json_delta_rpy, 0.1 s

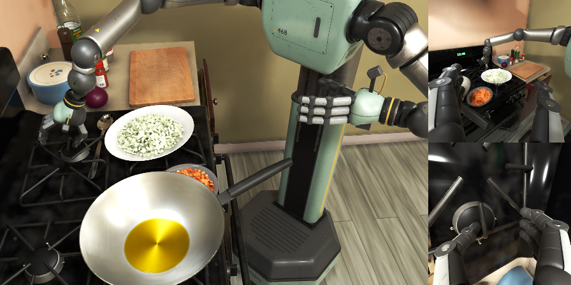R 767 -406 56, 39 -28 -88, 71 -52 48, 71, tips 0 -44 144, 23 45 147, 0 45 147, -23 45 147. L 402 228 334, 24 -97 -7, -97 -24 -10, 126, tips 0 76 145, 23 -74 147, 0 -74 147, -23 -74 147. Camera 1086 569 840, -54 -52 -66, -69 72 -1

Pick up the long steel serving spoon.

{"right": {"position": {"x": -0.8, "y": 0.2, "z": 3.1}, "grip": 0.61, "thumb": {"thumb_x": 0.0, "thumb_y": -1.3, "thumb_z": -0.1}}}
